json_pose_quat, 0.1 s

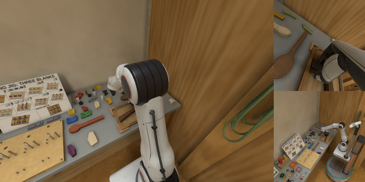R 541 -157 22, 0 -2 -100, -13 -99 2, 26, tips 21 34 177, 21 98 178, 9 64 89, -15 61 79, -31 60 72. Base. Camera 15 116 672, 66 -36 -66, -48 -88 0
{"arm": {"position": [0.541, -0.157, 0.022], "rotation": [0.008, 0.998, -0.063, -0.001], "gripper": 0.026, "thumb": [0.021, 0.034, 0.177], "index": [0.021, 0.098, 0.178], "middle": [0.009, 0.064, 0.089], "ring": [-0.015, 0.061, 0.079], "little": [-0.031, 0.060, 0.072]}, "base": [0.000, 0.000, 0.000]}

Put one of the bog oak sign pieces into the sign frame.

{"arm": {"position": [0.541, -0.157, 0.023], "thumb": [0.022, 0.033, 0.177], "index": [0.021, 0.097, 0.178], "middle": [0.009, 0.065, 0.089], "little": [-0.032, 0.060, 0.072]}}
